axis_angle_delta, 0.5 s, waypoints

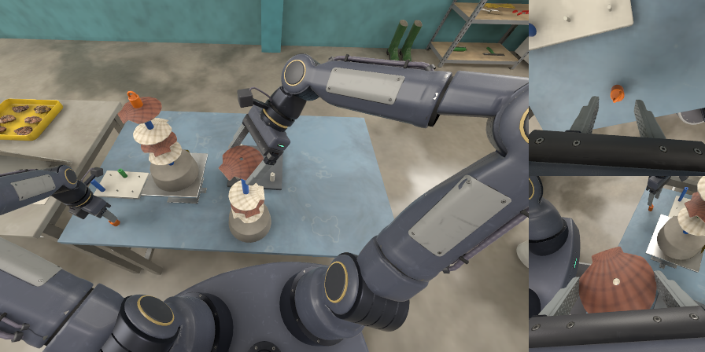R 365 -24 357, -14 60 -79, 97 24 0, 102. L 452 457 66, 0 0 -100, -53 -85 0, 50. Base. Camera 43 -13 770, 55 -11 -83, -19 -98 0

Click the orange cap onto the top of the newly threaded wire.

right position: 0.0 -0.2 -4.4; rotation: -0.96 0.27 0.00 0.5; gripper: 9.4
left position: 0.0 -0.1 -4.0
base: 0.0 0.0 0.0
